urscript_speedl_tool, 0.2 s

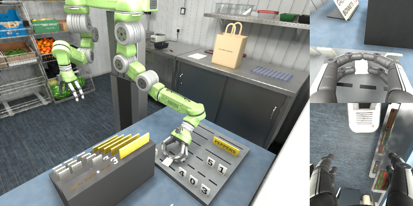R -456 515 910, 0 100 0, 83 0 -56, 126, tips 18 -74 147, 18 74 147, -18 74 147, -18 -74 147. L 84 635 566, -52 61 -60, -76 0 65, 0, tips 19 9 130, 18 -4 130, -18 -21 129, -18 23 130. Base. Camera 678, 2 52 85, 100 -4 0

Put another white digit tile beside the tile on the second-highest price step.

speedl(in_tool([0.000, 0.000, 0.000, 0.00, 0.00, 0.00]), a=5) # right
rq_move(0) # right
set_thumb([0.000, 0.000, 0.000]) # right
set_index([0.000, 0.000, 0.000]) # right
set_middle([0.000, 0.000, 0.000]) # right
set_ring([0.000, 0.000, 0.000]) # right
speedl(in_tool([0.027, 0.000, -0.020, 0.00, 0.00, 0.00]), a=5) # left
rq_move(255) # left
set_thumb([0.000, 0.000, 0.000]) # left
set_index([0.000, 0.000, 0.000]) # left
set_middle([0.000, 0.000, 0.000]) # left
set_ring([0.000, 0.000, 0.000]) # left
set_base([0.000, 0.000, 0.00])
